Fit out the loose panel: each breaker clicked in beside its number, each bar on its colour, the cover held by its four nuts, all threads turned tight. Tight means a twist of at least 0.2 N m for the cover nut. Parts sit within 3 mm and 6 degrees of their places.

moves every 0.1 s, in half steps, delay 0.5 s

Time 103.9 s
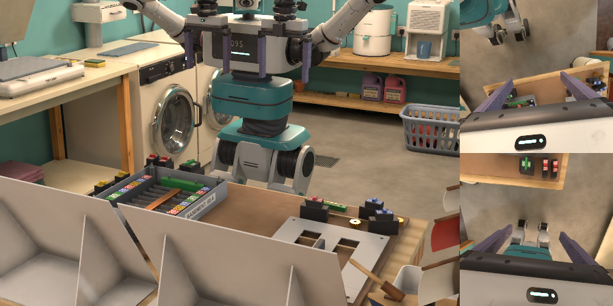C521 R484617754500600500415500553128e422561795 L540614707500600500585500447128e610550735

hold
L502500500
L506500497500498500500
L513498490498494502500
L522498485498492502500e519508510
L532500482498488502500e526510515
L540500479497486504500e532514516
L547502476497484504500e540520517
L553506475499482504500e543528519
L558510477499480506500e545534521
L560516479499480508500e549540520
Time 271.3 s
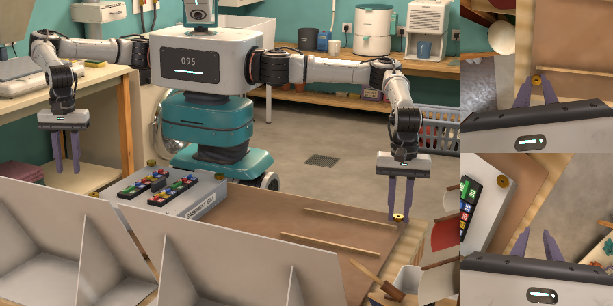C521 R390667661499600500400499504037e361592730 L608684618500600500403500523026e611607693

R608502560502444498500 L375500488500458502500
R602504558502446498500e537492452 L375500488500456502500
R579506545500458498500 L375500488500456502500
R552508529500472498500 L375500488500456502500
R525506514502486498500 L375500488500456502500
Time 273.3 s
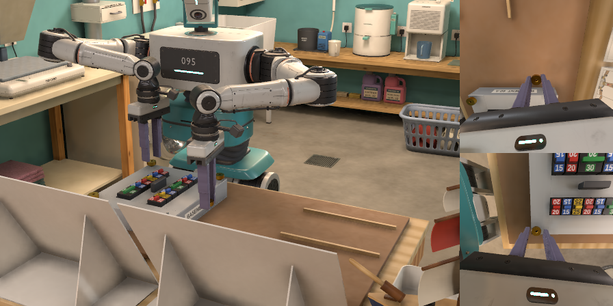C521 R443668690500600500440500420037e373589714 L483668606501600501470501405026e552601632

L500500500500500500500
hold
hold
R500508500
R500518500
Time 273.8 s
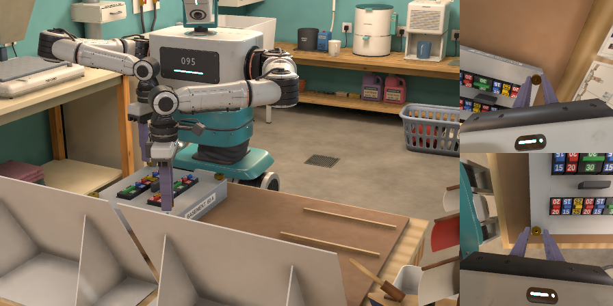C521 R443668690500600500440500420037e373589714 L461668604500600500494500400026e532601631

R500524502
R500522500500500500463
R500512500
hold
hold
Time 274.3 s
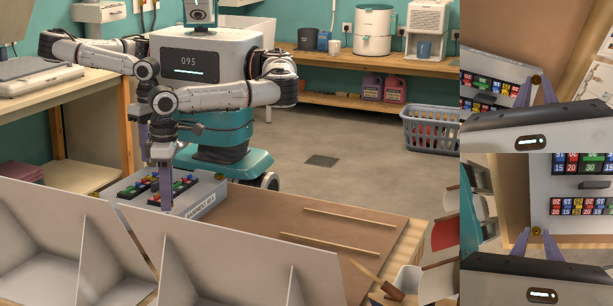C521 R443669690500600500440500420037e373589714 L461668604500600500495500400026e532601631

hold
hold
R500500500500508500500 L500502500
R500500500500548500500 L500510498
R500500500500592500500e502490500 L498518498
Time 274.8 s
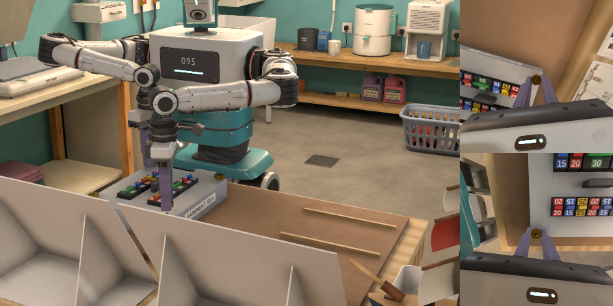C521 R443673690500600500440500420026e373592713 L461668604500600500494500400026e532601631

R500500500500612500500 L498518500
R500500502500614500500 L498516502
R500500502500614500500 L500512500
R500500502500616500500e504488500 L500508500500508500500
R502500502500616500500 L500502500500548500500
R502500502500614500500 L502502500500592500500
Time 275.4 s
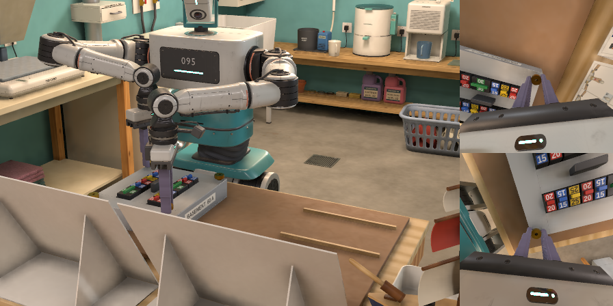C521 R443673690500600500416500446026e373591713 L461670604500600500494500400026e531602631

R502500502500614500500e504490500 L502502500500612500500
R502500502500616500500 L502502498500616500500
R502500500500616500500 L502502498500616500500e500494500
R502500500500614498500 L502502498500614500500
R504500500500614498500e504488500 L502502498500614500500
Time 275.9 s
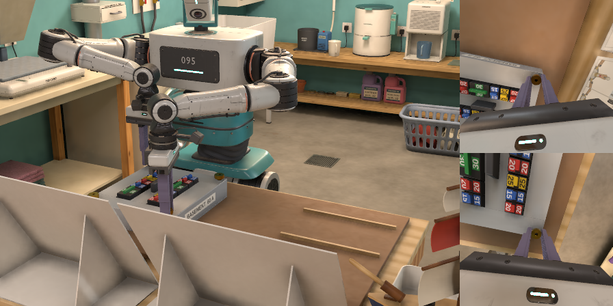C521 R442673690500600500414500551026e373589713 L461673604500600500479500402026e531603631

R504500500500616498500 L500502498500616500500
R504500500500616500500 L500502498500616500500
R504500498500614500500e506490498 L500502498500616500500
R502500498500614498500 L500502496500616500500
R502500498498616498500e504482504 L500502496500616500500
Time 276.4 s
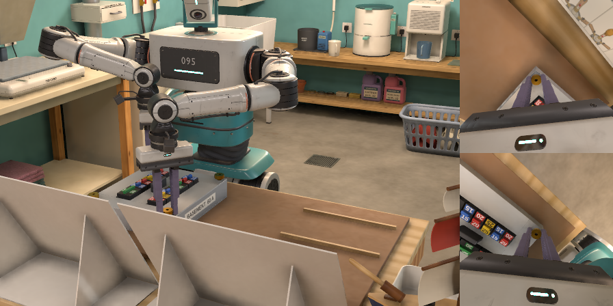C521 R442673690500600500505500600026e374587714 L461673604500600500404500473026e531603631

R502500498498616500500 L500502498500616500500
R502500498500614500500 L498502498500616500500
R502500498500614500500 L498502498500616500500
R500500498500616500500 L498502498500616500500
R500502498500616500500e510482499 L498502498500616500500
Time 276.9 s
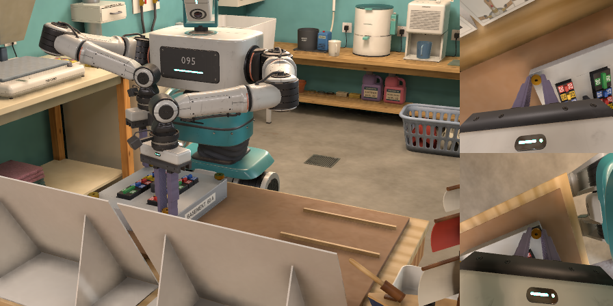C521 R442673690500600501591500541026e375584714 L462673604500600500432500573026e532603631

R500502498500616500500 L498502498500616500500
R500502498500616500500 L498502498500616500500
R500502498500606500500 L498502500500616500500
R500502498500566500500 L498502500500616500500
L498502500500616498500
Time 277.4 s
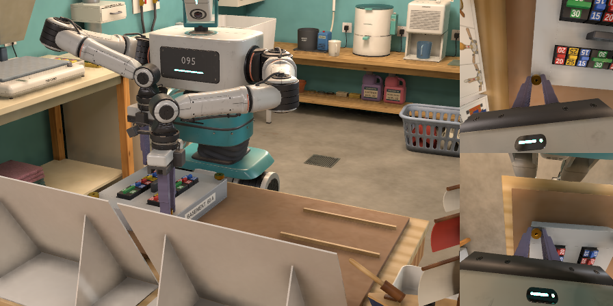C521 R443673690500600500578500438026e376580714 L462673604500600500535500594026e532604630

R498500500500504500500 L498502500500614498500
L498502500500614500500
L500502500500616500500
L500502500500608500500
L500502500500568500500
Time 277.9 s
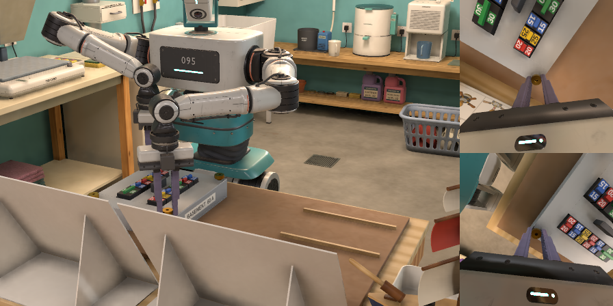C521 R443674690500600500496500400026e378576714 L461673604500600500599500511026e532605630

hold
hold
hold
R498500500500500500510 L500502500500500500510
R498500500500500500509 L500502500500500500509
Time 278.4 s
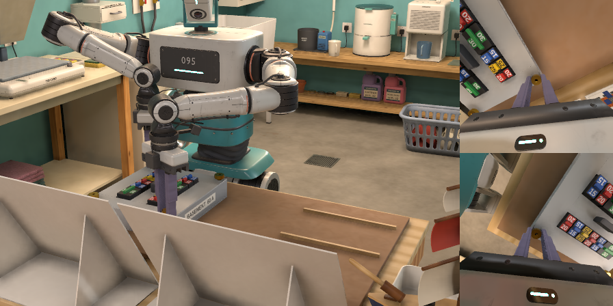C521 R443674690500600500494500400026e378576714 L461673604500600500557500418026e531605631

hold
hold
hold
L500500500
R502500500500472500500 L500500500500474500500
R502502500500424500500 L500500500500426500500e500494498
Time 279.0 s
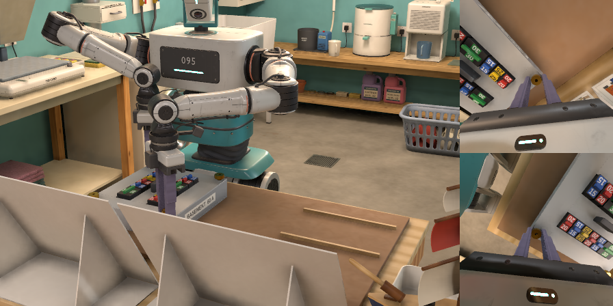C521 R443674690500600500494500400026e378576714 L461674604500600500548500412036e531605631

R500502500500394500500 L500500500500392500500
R500500498498384500500e496510500 L500500500500384500500
R500500500500382500500 L502502500500382500500
R500500500500382500500 L500500500500382500500
R500500500500382500500 L500500500500382500500
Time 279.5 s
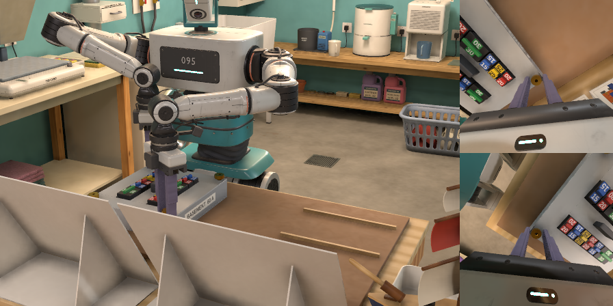C521 R443674690500600500510500401035e378577714 L461674604500600500562500421035e532605631

R500500500500382500500e498510498 L500500500500382500500
R500500500500384500500 L500500500500382500500
R500500500500384500500 L500500500500382500500e500494500
R500500500500382500500 L500500500500384500500
R500500500500382500500 L500500500500384500500
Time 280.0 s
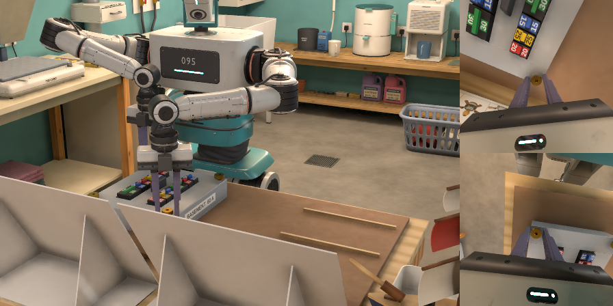C521 R443674690500600500593500464035e376581714 L461674604500600500598500520035e532605631

R500500500500382500500 L500502500500382500500
R500500500500382500500 L498500500500382500500
R500500500500382500500e498506502 L500498500498382500500
R500500500500384500500e502500502 L500500500498382500500e502494500
R500500500500384500500 L500500500500382500500
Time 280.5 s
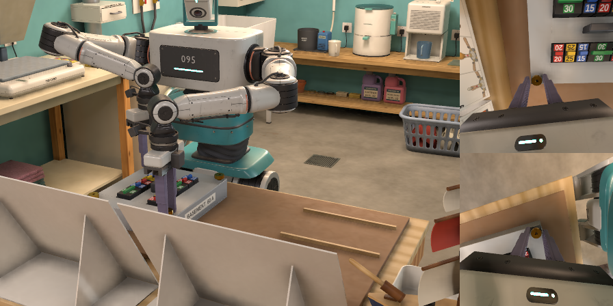C521 R443674690500600500573500568035e375584713 L461674604500600500525500597035e531604631

R500500500500382500500 L500498500500382500500
R500500500502382500500 L500500500500382500500
R500500500500382500500 L500500500500382500500
R500500500500382500500e498506500 L500500500500382500500
R500500500500382502500 L500500500500382500500
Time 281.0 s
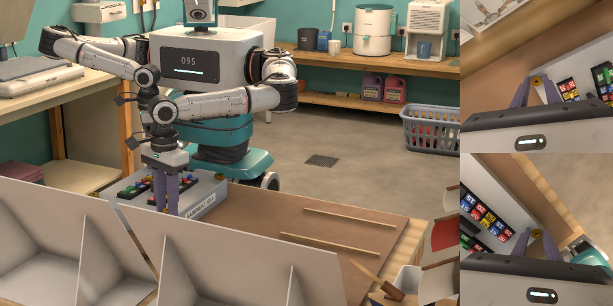C521 R443674690500600500471500596035e374586713 L461674604500600500424500564035e531604631

R500500500500384502500 L502500500500382500500
R500500500500384500500 L502500500500384500500
R500500500500382500500e498504500 L500500500500384498500
R500500500500382500500 L498502500500382498500
R500500500500410500466 L500502500500408500465
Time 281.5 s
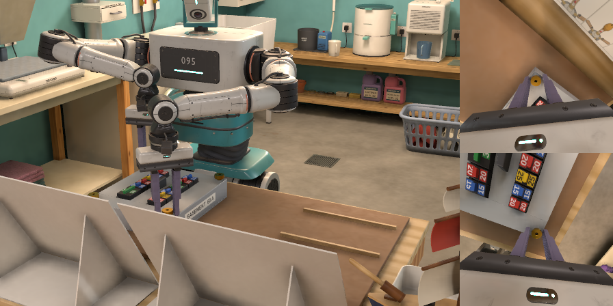C521 R443674690500600500401500515035e373589714 L461674604500600500409500459035e531604631

R500500500500458500500 L500500500500456500500
R500500500500488500500
hold
hold
hold
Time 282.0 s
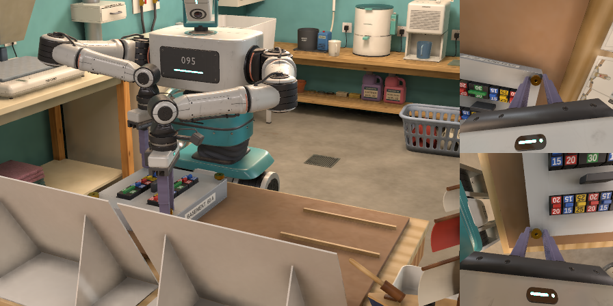C521 R443674690500600500441500419035e373591713 L461674604500600500495500400035e531604631

R500500500500528500500 L500500498500528500500
R500500500500576500500e504488500 L500500498500574500500
R500500500500606500500 L500500498500606502500
R500500500500616500500 L500500498500618502500e502494500
R500500502500618500500 L500500498500620500500
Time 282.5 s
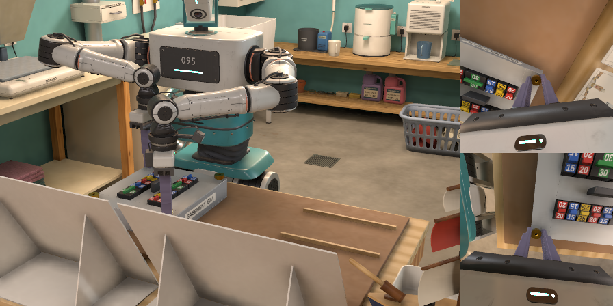C521 R443674690500600500451500413026e373592713 L461674604500600500505500400026e531604631

R500500502500618500500 L500500498498618500500
R500502502500618500500e502490500 L500500498500618500500
R502502502500618500500 L500500498500620500500
R502502502500618500500 L500500498500620502500
R502502502500616500500e502490500 L500500498500620502500
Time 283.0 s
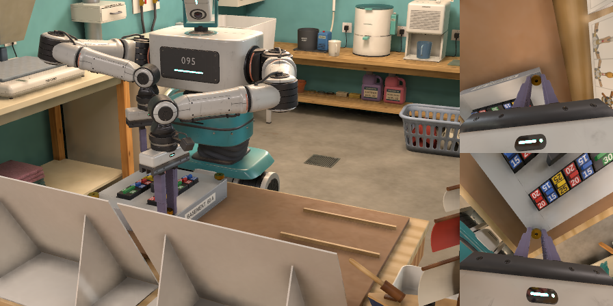C521 R443674690500600500403500477026e373590713 L461674604500600500431500428025e531604631

R502502500500616500500 L498500498500620502500
R502502500500618500500 L498500498500618502500
R502502500500618498500e506490500 L498500498500618502500
R504502500500618498500 L498502498500620502500
R504502500500618498500 L498502498500620502500
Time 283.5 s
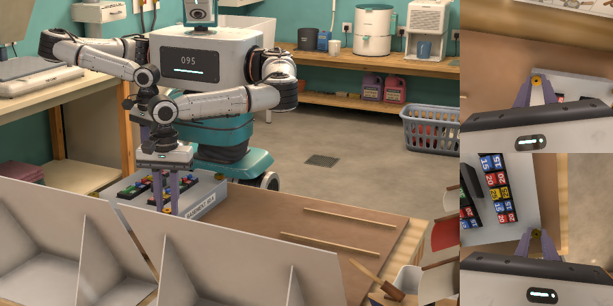C521 R442674690500600500437500578026e373588713 L461674604501600500405500530025e531604631

R504502498500618500500 L498502498502618500500
R502502498500618500500e504488500 L498502498502618500500
R502502498498618498500 L498502500502620500500
R502502498498618500500 L498502500502620502500
R502502498498618500500e506486500 L498502500502618500500
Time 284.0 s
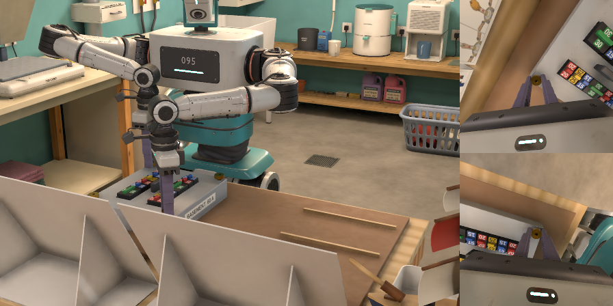C521 R442674690500600500543500590026e374585713 L462674604500600500486500599025e532604631

R502502498498618500500 L498502500500618500500
R500502498500618500500 L498502500500618500500
R500502498500618500500 L498502500500618500500
R500502498500618500500e508482500 L500502500500618500500e498494500
R500502498500618500500 L500502500500618500500
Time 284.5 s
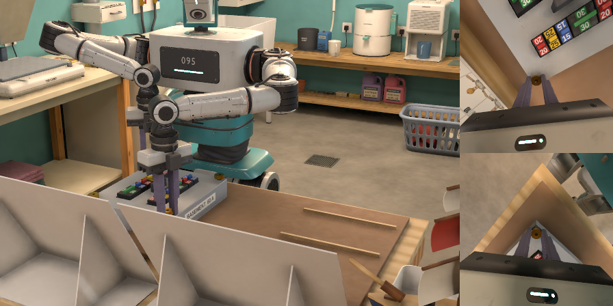C521 R442674690500600500600500501026e375583714 L461674604500600500583500555025e532605630

R500502498500618500500 L500502500500618500500
R500502498500590500500 L500502500500592500500
R500502500500542500500 L500502500500544500500
hold
R498502500500502500500
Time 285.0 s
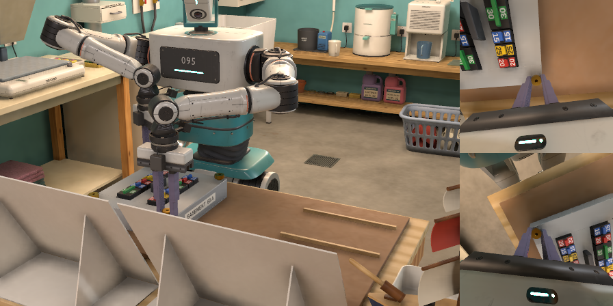C521 R443674690500600500544500410026e377579714 L461674604500600500586500449025e532605631

hold
hold
R500502500500498500510 L500502500500500500510
R500502500500498500508 L500502500500500500509
hold
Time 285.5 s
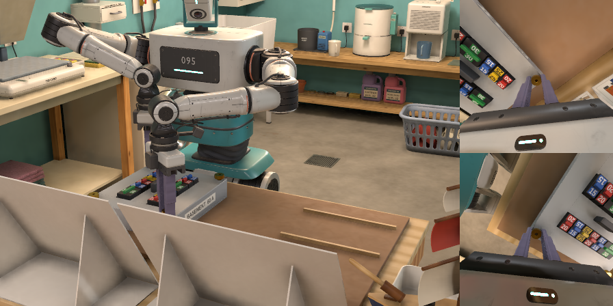C521 R443674690500600500493500400026e378577714 L461674604500600500548500412025e532605630

hold
hold
hold
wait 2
R498500500500474500500 L500498500500474500500
R498500500500426500500 L500498500500426500500
